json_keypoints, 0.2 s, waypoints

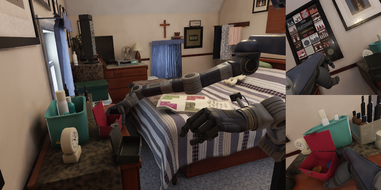R 778 -278 959, 29 79 -55, 94 -34 0, 85, tips 16 -2 124, 24 103 125, 6 93 126, -10 43 56, -22 42 51. L 627 197 1101, 72 -23 -66, -69 -12 -71, 18, tips 15 -24 124, 15 -70 125, 6 -44 74, -10 -40 66, -22 -39 60. Camera 859 604 1365, -25 -92 -29, -96 28 -5
{"right": {"points": [743.8, -372.1, 1024.8, 729.0, -259.6, 959.3, 827.9, -295.7, 959.4], "thumb": [15.6, -2.3, 124.3], "index": [23.8, 103.0, 125.2], "middle": [6.1, 92.8, 126.0], "ring": [-10.0, 43.1, 55.5], "little": [-22.3, 42.0, 51.1]}, "left": {"points": [540.7, 224.1, 1179.9, 613.4, 194.8, 1087.2, 639.6, 199.4, 1113.8], "thumb": [15.2, -24.0, 124.1], "index": [15.2, -69.7, 125.2], "middle": [6.3, -43.5, 74.1], "ring": [-9.9, -40.2, 65.9], "little": [-21.5, -38.8, 59.9]}}

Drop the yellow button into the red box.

{"right": {"points": [743.9, -372.0, 1023.7, 725.3, -258.0, 958.6, 831.4, -296.8, 958.3], "thumb": [15.6, -10.3, 123.3], "index": [23.9, 104.6, 124.4], "middle": [6.1, 104.8, 126.0], "ring": [-10.0, 42.1, 57.5], "little": [-22.3, 42.0, 52.1]}, "left": {"points": [541.0, 224.3, 1179.4, 613.9, 195.0, 1086.8, 639.8, 199.5, 1113.2], "thumb": [15.4, -24.0, 124.2], "index": [14.9, -68.9, 125.1], "middle": [6.2, -43.6, 73.9], "ring": [-9.9, -40.2, 65.7], "little": [-21.3, -38.7, 59.9]}}
